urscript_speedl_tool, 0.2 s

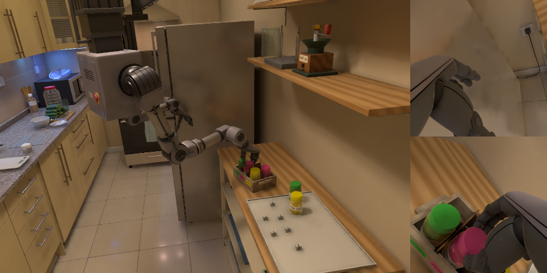R 189 721 1345, 0 100 0, 78 0 62, 41, tips 15 19 125, 23 75 126, 5 74 126, -12 42 56, -28 40 51. L -190 694 1893, 0 100 0, -80 0 -60, 96, tips 15 12 123, 26 -105 124, 5 -106 125, -16 -106 122, -40 -102 103. Base. Camera 1699, -2 38 92, 100 6 0

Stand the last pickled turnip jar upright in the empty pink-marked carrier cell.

speedl(in_tool([0.000, -0.001, 0.041, 0.00, 0.00, 0.00]), a=5) # right
rq_move(187) # right
set_thumb([0.000, 0.000, 0.000]) # right
set_index([0.000, 0.000, 0.000]) # right
set_middle([0.000, 0.000, 0.000]) # right
set_ring([0.000, 0.000, 0.000]) # right
set_little([0.000, 0.000, 0.000]) # right
speedl(in_tool([0.000, 0.000, 0.000, 0.00, 0.00, 0.00]), a=5) # left
rq_move(0) # left
set_thumb([0.000, 0.000, 0.000]) # left
set_index([0.000, 0.000, 0.000]) # left
set_middle([0.000, 0.000, 0.000]) # left
set_ring([0.000, 0.000, 0.000]) # left
set_little([0.000, 0.000, 0.000]) # left
set_base([0.000, 0.000, 0.00])
